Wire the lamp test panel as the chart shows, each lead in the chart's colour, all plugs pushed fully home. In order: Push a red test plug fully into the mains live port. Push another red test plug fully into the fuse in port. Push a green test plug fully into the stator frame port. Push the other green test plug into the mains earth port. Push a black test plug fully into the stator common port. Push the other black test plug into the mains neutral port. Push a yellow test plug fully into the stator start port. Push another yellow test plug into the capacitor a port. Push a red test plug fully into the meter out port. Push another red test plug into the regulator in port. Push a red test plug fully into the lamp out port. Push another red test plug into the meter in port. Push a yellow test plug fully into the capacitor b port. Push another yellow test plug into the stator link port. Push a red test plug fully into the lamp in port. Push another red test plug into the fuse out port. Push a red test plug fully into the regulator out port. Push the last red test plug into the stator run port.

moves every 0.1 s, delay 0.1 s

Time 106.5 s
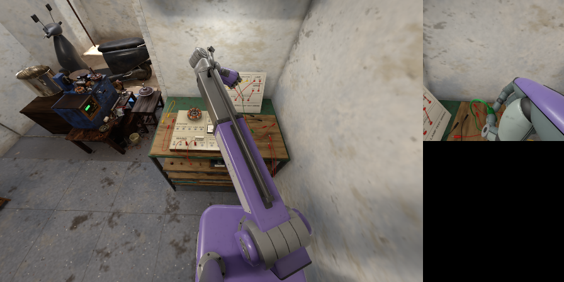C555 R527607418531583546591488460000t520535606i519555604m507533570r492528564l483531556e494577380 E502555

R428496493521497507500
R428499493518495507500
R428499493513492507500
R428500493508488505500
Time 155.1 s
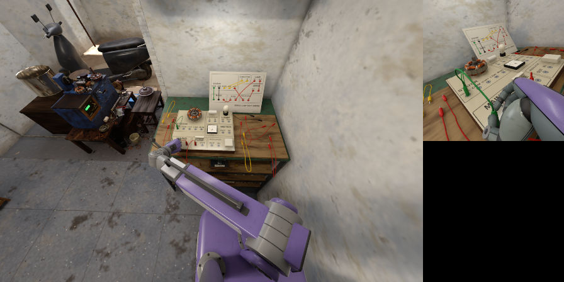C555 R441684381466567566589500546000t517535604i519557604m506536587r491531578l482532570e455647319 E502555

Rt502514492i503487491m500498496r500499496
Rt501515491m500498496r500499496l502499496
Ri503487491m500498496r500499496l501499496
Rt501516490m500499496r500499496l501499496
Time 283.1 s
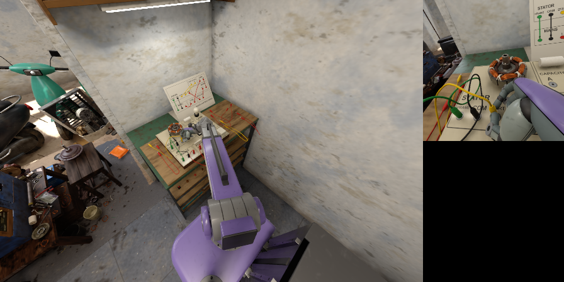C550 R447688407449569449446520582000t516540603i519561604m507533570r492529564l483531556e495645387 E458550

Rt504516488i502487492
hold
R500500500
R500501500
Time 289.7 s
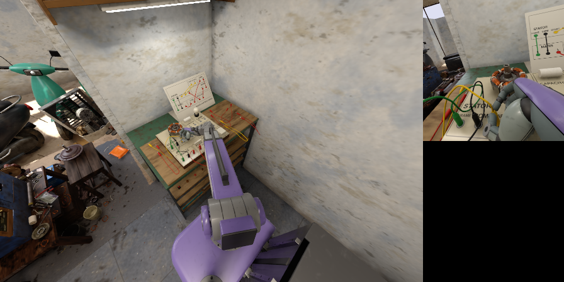C550 R445686408438567460446500584000t519537605i520556603m507532576r492529569l484530560e498649382 E458550

R500502500m500500497r500500496
R501503500t501520486m500500497r500500496l500501499
R501504500m500501498
hold
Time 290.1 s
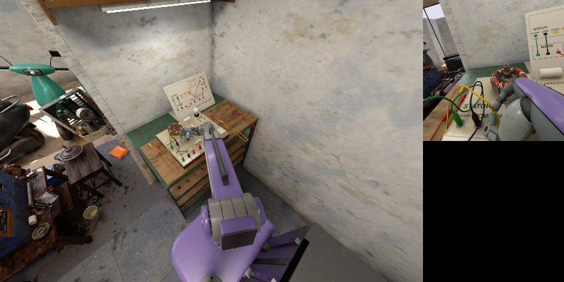C550 R443686407437567460446500584000t519537605i520555603m507532572r492529566l483531557e496649381 E458550

R500505500
R501505500
R501505500
R501505500
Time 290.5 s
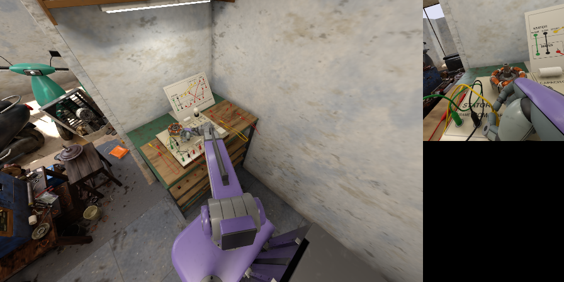C550 R443687407437567460446500584000t520537605i520555603m507532571r492529565l483531557e496649382 E458550

R500506500
R500507500
R500507500
R501506500
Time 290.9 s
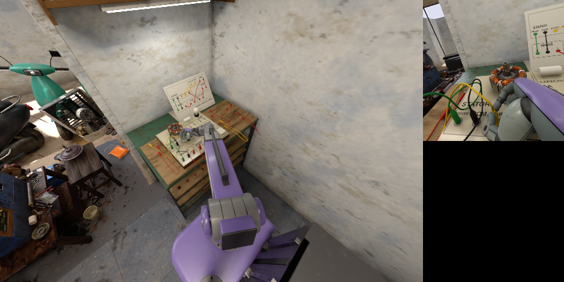C550 R444688408437567460446500584000t521537605i520555602m507532571r492529565l483531557e496650382 E458550

R501506500
R501507500
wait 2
R500503500
R500499500
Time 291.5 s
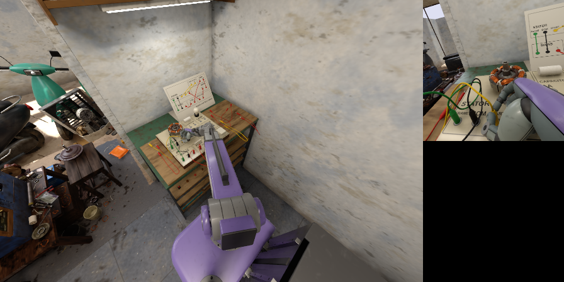C550 R444688408437567460446500584000t521537605i520555602m507532571r492529565l483531557e496651382 E458550

R500497499
R501496499t499515490i502488491m500500499r500500498
Rt500505497i501495497m500500499r500500499
R501497500t501499499i500500499m500500501r500500501
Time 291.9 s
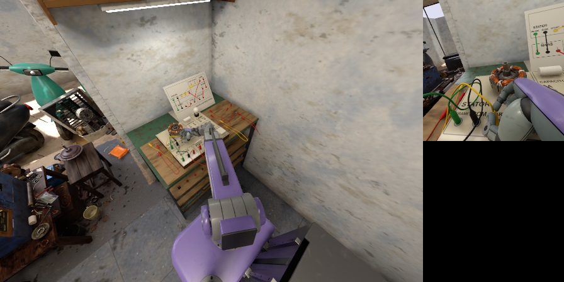C550 R446688408438567460446500584000t520537605i520555603m507532571r492529565l483531557e498650383 E458550

Rm500500501r500500501
Rt502499500i500501500
Rt501498500r500500499
Rt500496501i499503501
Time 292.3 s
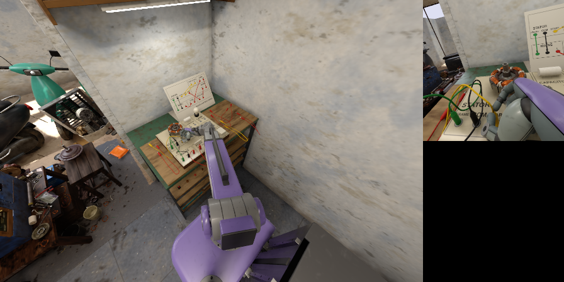C550 R446688408438567460446500584000t521536605i520556603m507532571r492529566l483531557e498650383 E458550

Rt499494500i499508502m500501503r500500503l500500503
Rt498496499m500501508r500500505l500500504
Rt497499499i499505501m500501505r499502509l500500509
Rm500502511l500500505
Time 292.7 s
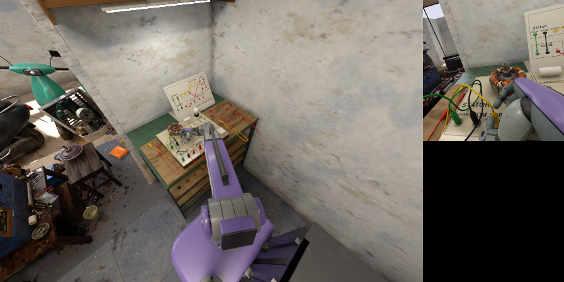C550 R446688408438567460446500584002t520530605i519563605m507533574r492529568l483531559e498650383 E458550

R502498501t498499500i499502500m500503509r499502505l500500506
R504496502r500501503l500500504
R510492506r500501503l500501502
R515488508m499501502l500501503
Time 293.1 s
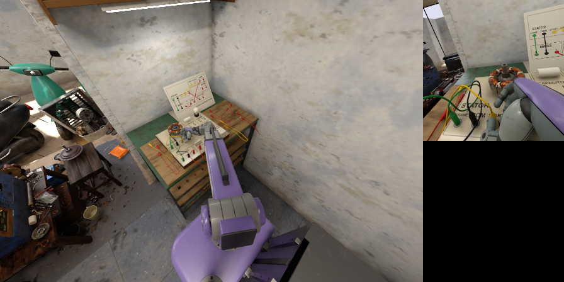C550 R447687409438567460446500584006t517530604i518566605m507536585r491531577l483531567e499650383 E458550

R523486511l500501503
R527486511l500501503
R520491508
R508496503
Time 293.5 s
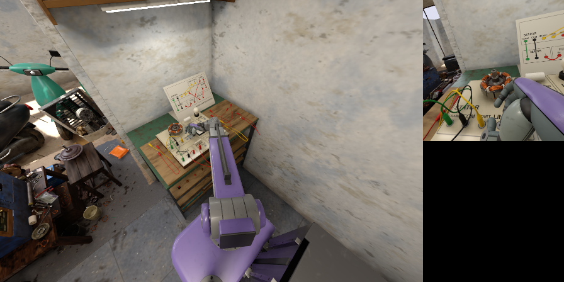C550 R455682413438567460446500584007t517529604i518566605m506536587r491532579l482532570e505646387 E458550

hold
hold
hold
R499492499500499500500
R496485499501498499500
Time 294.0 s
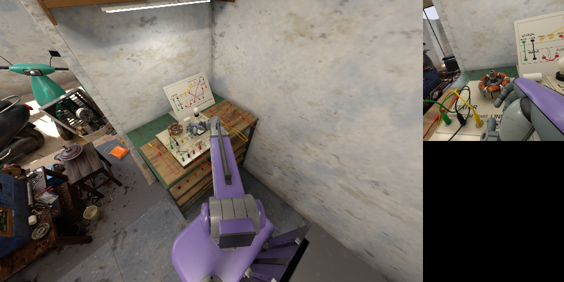C550 R456681414438567460446500584007t517529604i518566605m506536587r491532579l482532570e507645388 E458550

R486482499506493498500
R477484498511487496500
R471486498515482495500
R470488498517480495500
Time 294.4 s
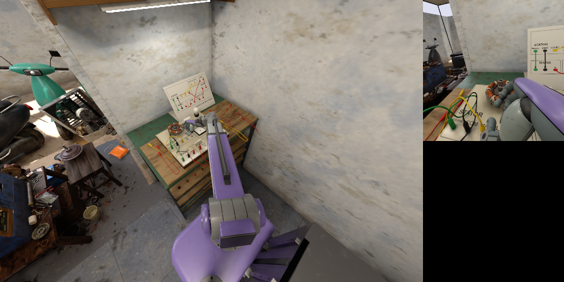C550 R452675414444572459438496578007t517529604i518566605m506536587r491532579l482532570e502639389 E458550

R471490498518479495500
R473492498518478495500
R474494497518477496500
R474495497517477497500
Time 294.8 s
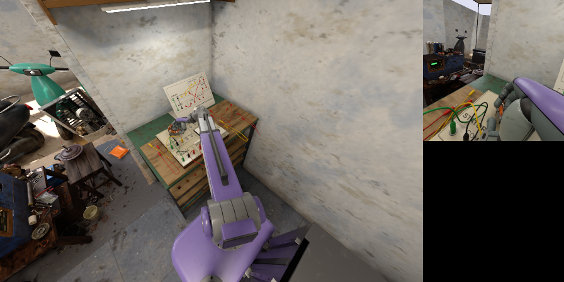C550 R439672413463586466415484551007t517529604i518566605m506536587r491532579l482532570e490633394 E458550

R475495497517477497500
R476496498517477498500
R476497498517477498500
R475498498517476499500
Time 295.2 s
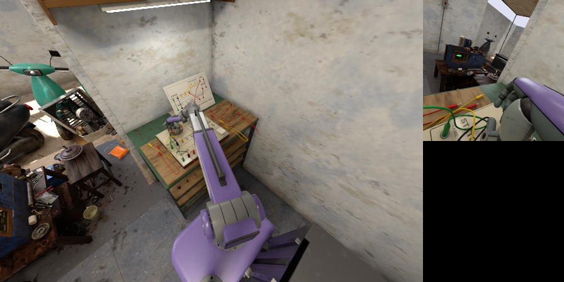C550 R430671412476594478404479516007t517529604i518566605m506536587r491532579l482532570e478629398 E458550

R474498497516476499500
R473499497516475499500
R473500497515475499500
R470503496514475499500
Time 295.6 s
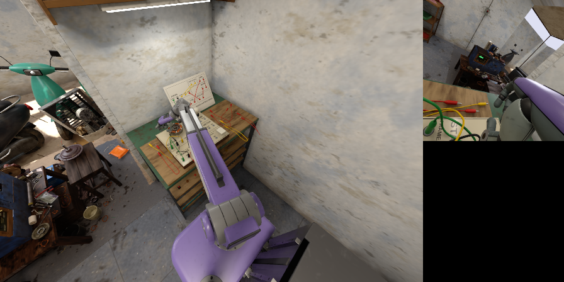C550 R419670412483598493404482478007t517529604i518566605m506536587r491532579l482532570e465626401 E458550

R465509496511475498500
R459516496508475497500
R454526496506476495500
R453534495505478494500
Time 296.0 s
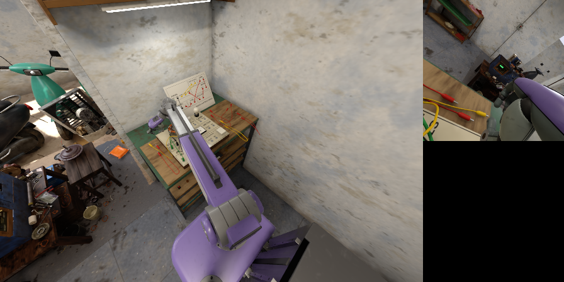C550 R404675411487599502418490444007t517529604i518566605m506536587r491532579l482532570e447626405 E458550

R457537495504481495500
R465537496503485496500
R479530497502490498500
R492522498501495499500
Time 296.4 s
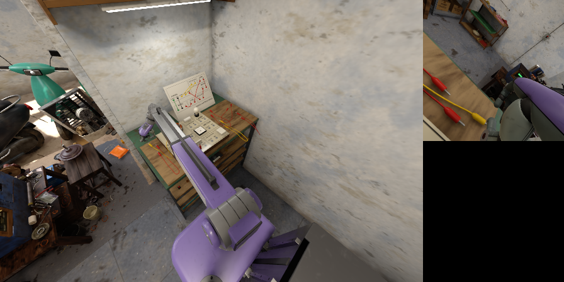C550 R388691409493600505434499425007t517529604i518566605m506536587r491532579l482532570e424637409 E458550

R499511499
hold
hold
hold
hold
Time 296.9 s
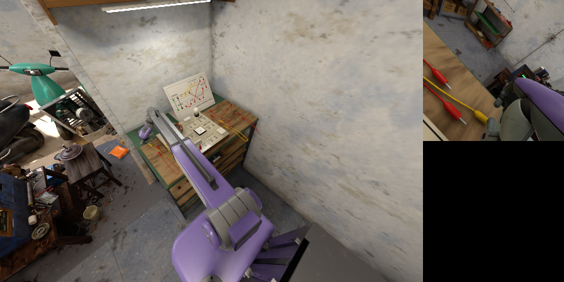C550 R387695409493600505436500423007t517529604i518566605m506536587r491532579l482532570e420642410 E458550

hold
R502498500
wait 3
R501505498
R502512498
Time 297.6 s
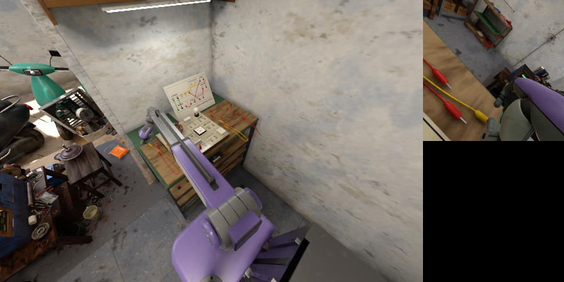C550 R387695409493600505436499423007t517529604i518566605m506536587r491532579l482532570e420642410 E458550

R502517498
R501516499501500500500
R501513499
R501510499
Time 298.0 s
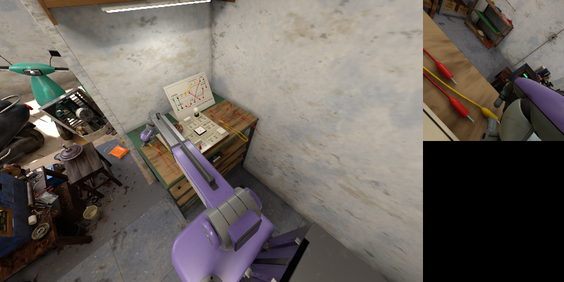C550 R387702408493600505436500423007t517529604i518566605m506536587r491532579l482532570e420647409 E458550

R502507500
R501504500
hold
Rt500502500i500499501
Rt500505500i500496500
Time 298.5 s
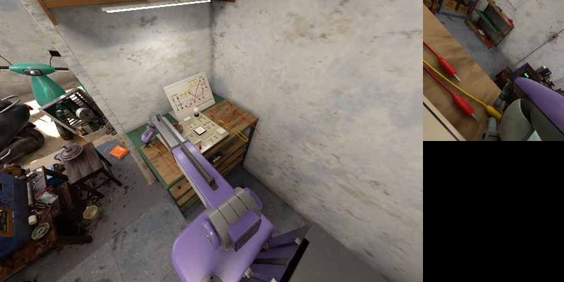C550 R387705408493600505436500423007t517529604i518566604m506536587r491532579l482532570e420650409 E458550

hold
R502501500i500496500
Rt500502500i500496500
Ri500496500
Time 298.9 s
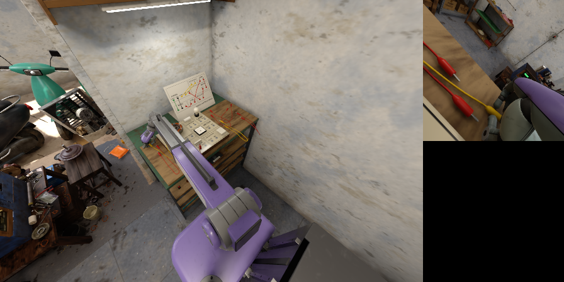C550 R387705408493600505436500423001t517534604i518563604m506536587r491532579l482532570e420650409 E458550

Rt500502500i500496500
Rt500502500i500496500
Ri500500501
Rt501504497i501495497m500499498r500499497l500500499
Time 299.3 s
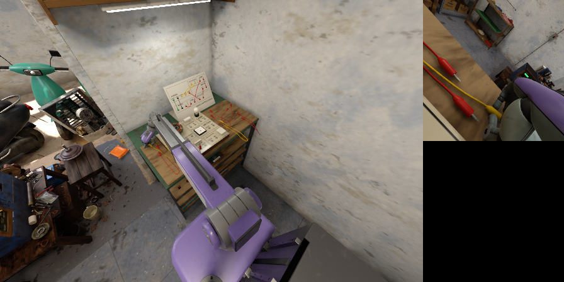C550 R387705408493600505436500423000t517536604i519560604m506536587r491532579l482532570e420650409 E458550

Rt501510493i502489493m501498496r500499496l501499497
Rt502514491i503485490m501498496r500499496l501499496
Rt502513492i503487492m500498496r500499496l502499496
Rt502514492i503486492m500498496r500499496l502500496
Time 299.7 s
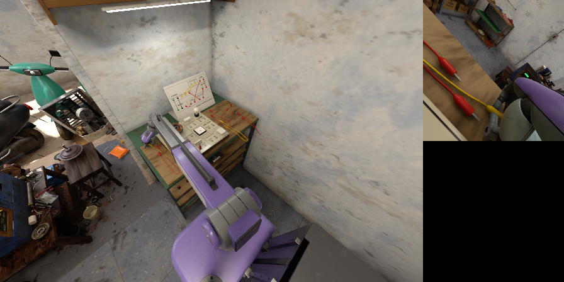C550 R388705408493600506436500423000t517538603i519558603m507535583r491531576l483531567e420650409 E458550

Rm500498496r500499496l501500496
Rm500499496r500499496l501499496
Rm500499496r500499496l500499496
Rm500499496r500499496
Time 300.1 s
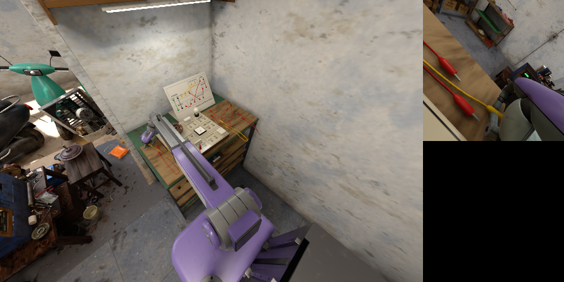C550 R388705408494600506436500423000t517538603i519558603m507533579r492530572l484531562e420650409 E458550

R501497500t502513492i503487492m500499496r500499496l500500498
R501492500t502512492i503488492m500499496r500499496l500501498
R500487499500504500500t502512492m500500497r500500496
R500484496500511500500i503488493m500500497r500500496
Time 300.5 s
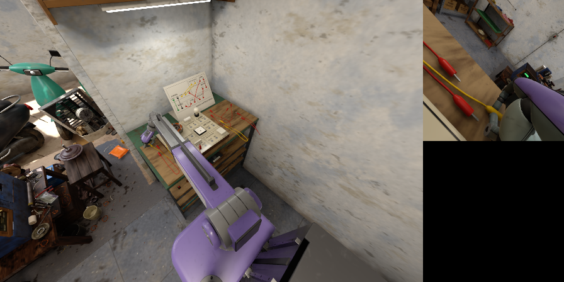C550 R388704408494600506436500423000t518538603i519558603m507532574r492528568l483530558e421649409 E458550

R499485493500518500500t501512493i502489493m500501498
R499485491500524501500m500501498r500500497l501500500
R498487490500528501500
R498488490500530500500
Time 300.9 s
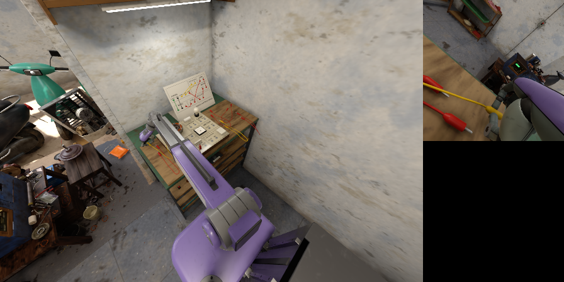C550 R387698406495600507421500439000t517538604i522557603m507532571r492528565l483531557e424644403 E458550

R498491489500530500500
R498494488501530500500
R497498487501530501500t504512493l500500501
R498501487501530501500
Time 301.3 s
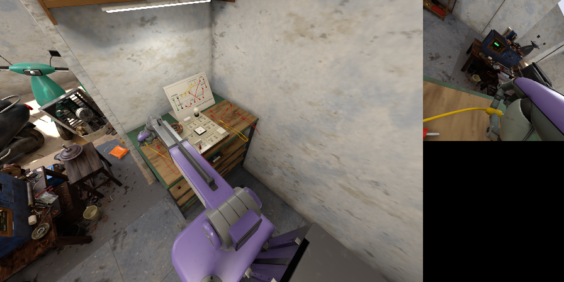C550 R386695403498600508404500472000t516538604i523557603m507533570r492528564l483531556e428641389 E458550

R498504488501530500500
R498507489500530500500
R498509490500530500500
R500512492501530500500t505512492i498489493
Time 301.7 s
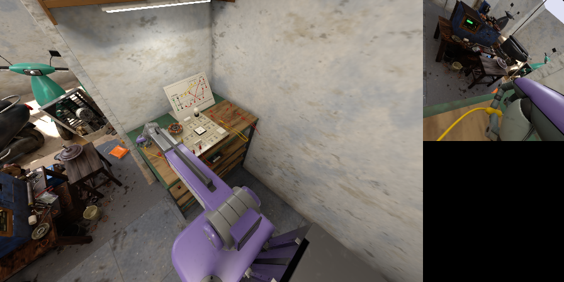C550 R385696398502600508402500519000t516538604i523557603m507533570r492528564l483531556e429642374 E458550

R502512495501528500500
R506511501501525500500
R508509506501519500500i501490493
R509506509501512500500
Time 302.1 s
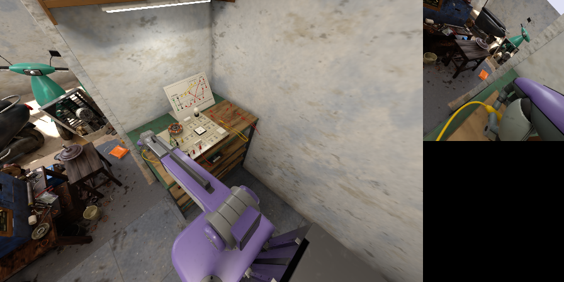C550 R385701396504600507416500555000t519538604i519557603m507533570r492528564l483531556e426646363 E458550

R508505508500506499500
R505504504
hold
R501501500
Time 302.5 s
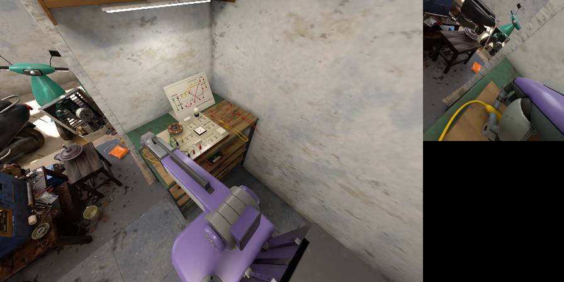C550 R388704399506600506423500564000t520538604i520557603m507533570r492528564l483531556e427648364 E458550

hold
hold
hold
Rt500506496i500495497r500500499
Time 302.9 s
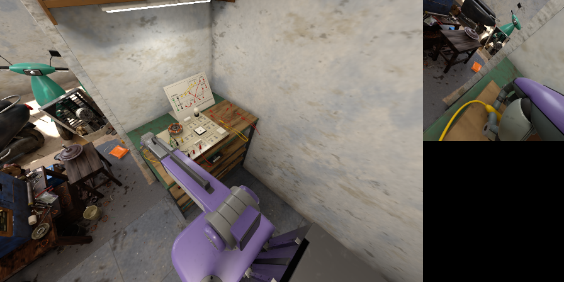C550 R388704399506600506423501564000t520538604i520557603m507533570r492528564l483531556e427648364 E458550

Rt500500501i500500501r500500501l500500501
Rt500499500i500501500r499500500l500500499
Rr500500499l500500499
R501499500t500499499i500500499r500500499l501500500
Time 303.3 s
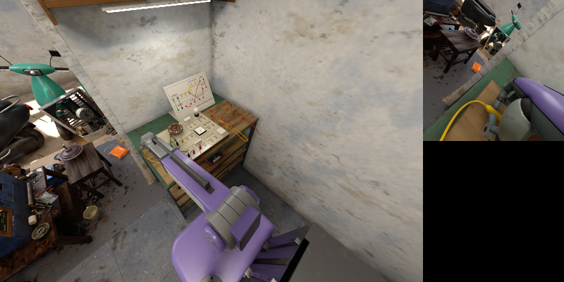C550 R388704399506600506423501564000t520536604i520559604m507533570r492528565l483531556e427648364 E458550

Rt500498500i500501500l500500501
Rt500495500i500504501m500500501r500500501
Rt499492500i499507501m500501508r500501505l500500506
Rt498495500i498505501m500501511r500501505l501499507
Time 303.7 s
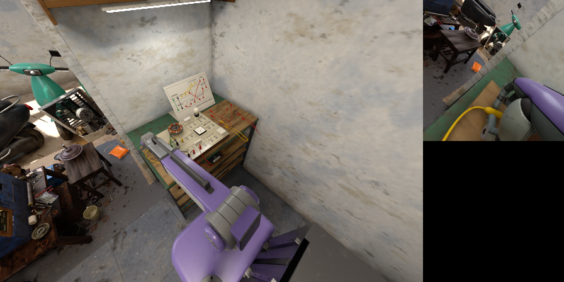C550 R388704399506600506423501564000t520533604i520562604m507533571r492528565l482531557e427648364 E458550

Rm500502511l500500507
R501496500t499501500m499503508r499502507
R501490500m499502506r499502506l500501503
R501482500m500501503r499502506l500502507
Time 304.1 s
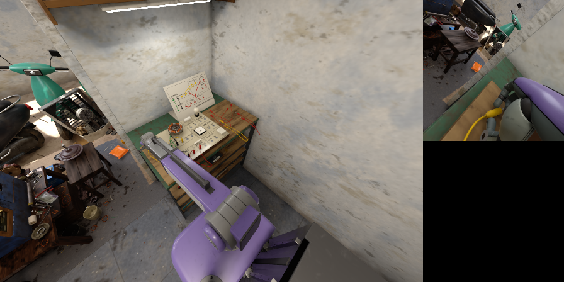C550 R388704399506600506423501564006t518529604i518566605m506535584r492530573l482530564e427648364 E458550

R501475500m500501502
R501477500
R501486499
hold
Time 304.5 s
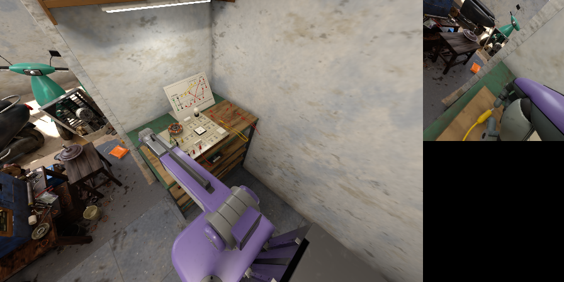C550 R388695399506600506423500564006t518530604i518566605m506536586r491532578l482532570e427641363 E458550

R501499500
hold
R501498500
R501491500
R501484500501499500500
R501482500504494500500
